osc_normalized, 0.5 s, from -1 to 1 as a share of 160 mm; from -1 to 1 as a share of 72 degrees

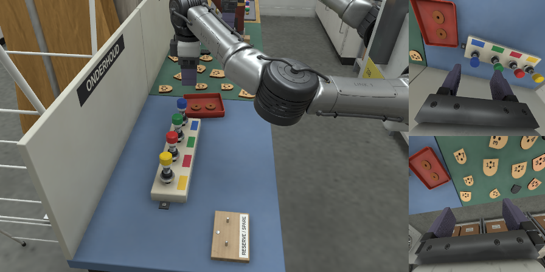R 529 -228 243, 0 0 -100, 0 -100 0, 94. L 616 103 197, 1 0 -100, -11 99 0, 60. Camera 497 900 608, 8 -79 -61, -99 -10 1

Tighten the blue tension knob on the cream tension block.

[0.000, 0.000, 0.000, 0.000, 0.000, 0.000, -1.00, -0.074, -0.003, 0.101, 0.000, 0.000, 0.000, -0.27]
